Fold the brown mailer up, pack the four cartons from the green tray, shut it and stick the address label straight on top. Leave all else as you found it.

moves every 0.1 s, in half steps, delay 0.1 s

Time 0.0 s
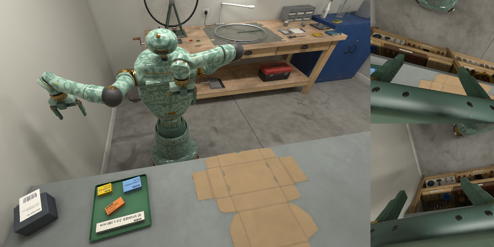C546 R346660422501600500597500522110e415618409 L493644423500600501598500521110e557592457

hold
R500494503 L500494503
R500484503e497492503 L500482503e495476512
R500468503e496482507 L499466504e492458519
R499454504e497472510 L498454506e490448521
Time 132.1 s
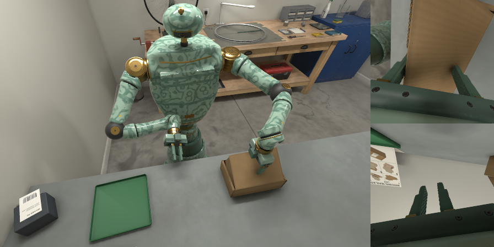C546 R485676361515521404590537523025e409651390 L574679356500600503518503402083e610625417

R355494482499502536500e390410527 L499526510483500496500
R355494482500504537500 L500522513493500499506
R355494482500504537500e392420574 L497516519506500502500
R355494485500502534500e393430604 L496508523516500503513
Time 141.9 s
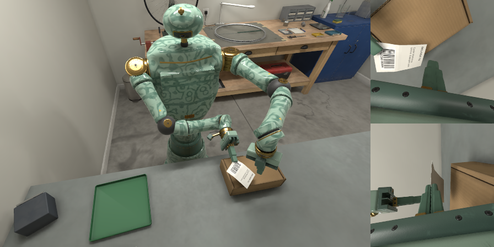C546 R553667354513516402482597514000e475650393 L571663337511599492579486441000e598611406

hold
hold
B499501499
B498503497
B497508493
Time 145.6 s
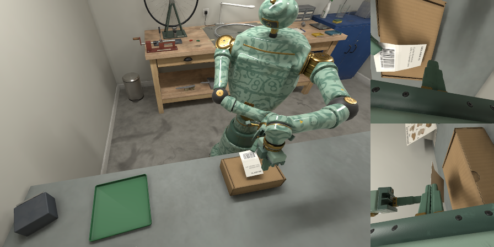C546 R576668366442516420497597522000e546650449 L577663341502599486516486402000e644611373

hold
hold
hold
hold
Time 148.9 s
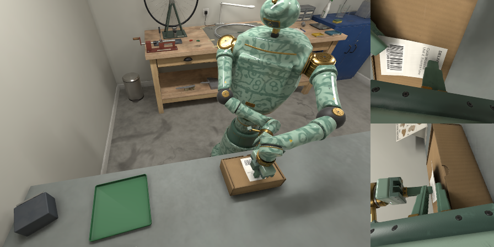C546 R581681367443522421494595530016e553652449 L576687346500600500517500402000e642625374

R527488536503500500500 L502494501
R514488536504500501503 L499486510
R493488533 L495482527
R469488534502502501506e459510515 L492490540
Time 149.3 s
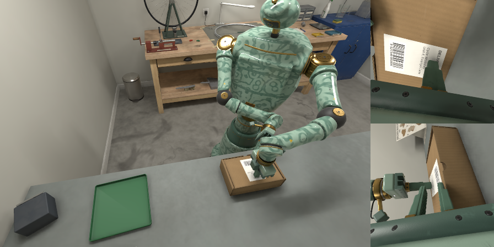C546 R585679373443523421494595532023e553656452 L576686346500600500517500402000e643624374

R449486541502502501500e441510520 L491504545
R439482548503500500506 L494514535
R433480551504500501500 L497514519
R432480552503502503506 L500510506
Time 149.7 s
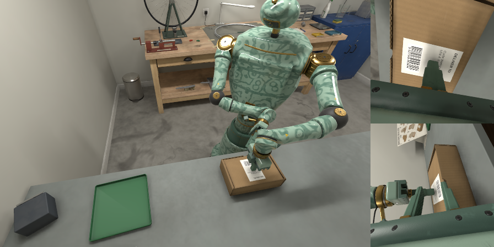C546 R576676382443525422494594534035e541659457 L574686355500600500517500402000e644624373

R435482552503502503500 L502508501
R443484546502502501503e442502537 L502502501
R450486537502502501500 L502494501
R466490524 L499486510
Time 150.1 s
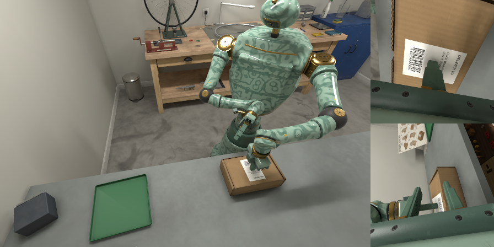C546 R563672392443526422494593536044e528661466 L574687355500600500517500402000e644625373

L496482526
L493490539
L491504545
L493514536
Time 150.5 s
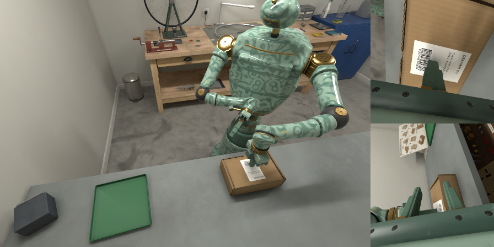C546 R558671395442526423493593536044e524661469 L574685360500600500518500402000e644624373

L497516519
L500512506
L502508501
L502508501
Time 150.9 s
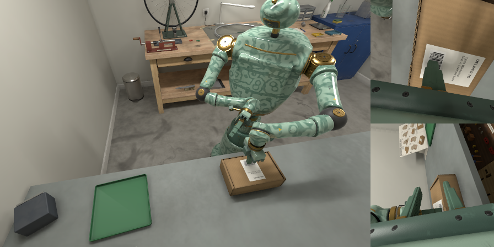C546 R558671395442526423493593536044e524661469 L573688364500600500518500402000e644625373

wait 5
R498498499
hold
hold
hold
L502498501
L501490498
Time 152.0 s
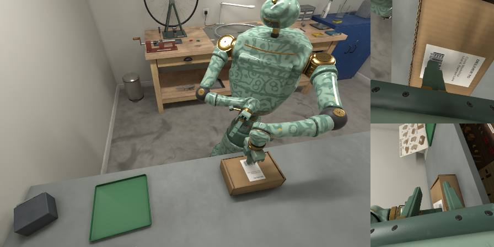C546 R558671395442526423493593536044e524660468 L573688364500600500518500402000e644625373

L504484483
L507484467
L508494457
L507506458
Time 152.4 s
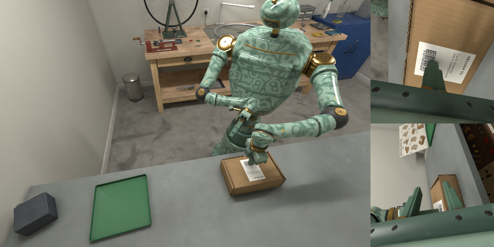C546 R558671395442526423493593536044e524660468 L574685360500600500517500402000e644624373

L506512474
L502512491
L500510500
hold
